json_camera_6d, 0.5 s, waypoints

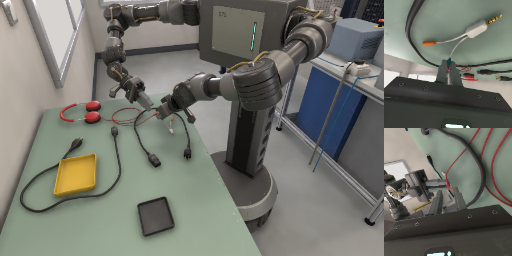R -179 -92 1013, 69 71 -17, -36 54 76, 26. L -129 -52 996, -54 30 78, -64 46 -62, 9. Base. Camera 589, 0 -80 -59
{"right": {"position": [-0.179, -0.092, 1.013], "rotation": [-0.633, 0.461, -0.622, -0.360, 0.536, 0.764], "gripper": 0.026}, "left": {"position": [-0.129, -0.052, 0.996], "rotation": [0.544, 0.837, 0.055, -0.641, 0.457, -0.617], "gripper": 0.009}, "base": [0.000, 0.000, 0.000]}

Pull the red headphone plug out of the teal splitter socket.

{"right": {"position": [-0.170, -0.083, 1.012], "rotation": [-0.633, 0.461, -0.622, -0.360, 0.536, 0.764], "gripper": 0.026}, "left": {"position": [-0.129, -0.051, 0.996], "rotation": [0.545, 0.836, 0.055, -0.641, 0.458, -0.616], "gripper": 0.000}, "base": [0.000, 0.000, -0.001]}
